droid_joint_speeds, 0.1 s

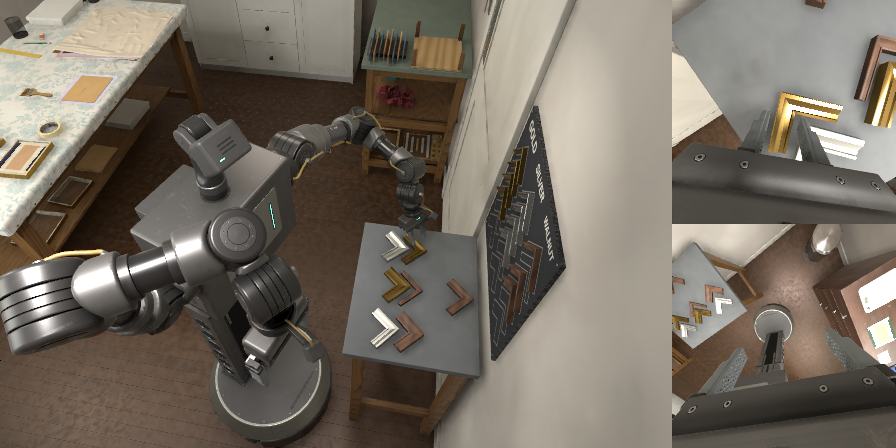R joints 163 25 -125 107 -77 61 158, 393 -233 1476, 0 0 -100, 0 -100 0, 110. L joints 1 70 -20 101 -55 -22 68, 408 519 914, 32 -8 -95, -42 -90 -7, 40. Torso joints 900. Base. Camera 622 -438 2198, -31 53 -79, 87 49 -1

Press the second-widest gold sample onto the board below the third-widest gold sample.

[0.01, 0.01, 0.01, 0.02, 0.00, 0.00, 0.02, 0.00, 0.06, -0.03, -0.03, -0.05, -0.10, 0.00, 0.02, 0.64, 0.001, 0.000, 0.000, 0.00]
